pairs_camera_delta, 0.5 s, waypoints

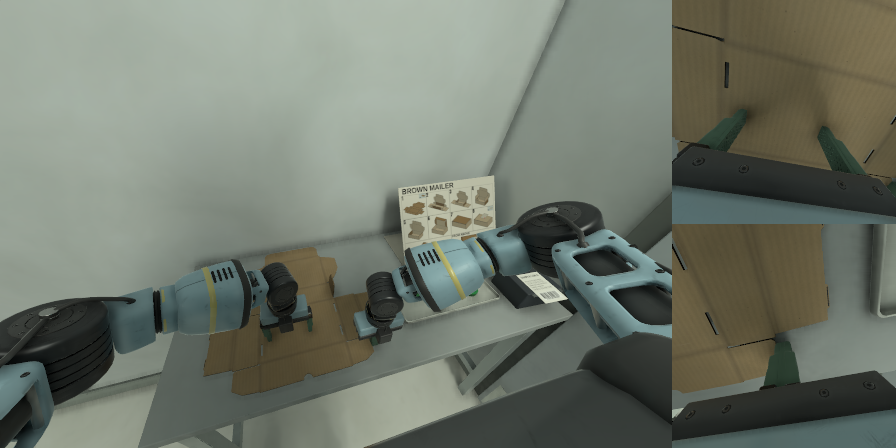R 103 312 604, 1 79 61, 97 -16 20, 0. L -128 297 621, 0 80 60, 97 -15 20, 100. Base. Head -15 37. Camera 627, 0 -79 -61

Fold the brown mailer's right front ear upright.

R: position x=-15 y=-25 z=-22 rotation rx=-0.3 ry=-0.6 rz=+0.5 | L: position x=+0 y=+8 z=+6 rotation rx=-0.1 ry=+0.0 rz=+0.0 grip=-1 | base forward=+0 left=+0 turn_left=+0.0 | head pan=+0.1 tilt=+0.0
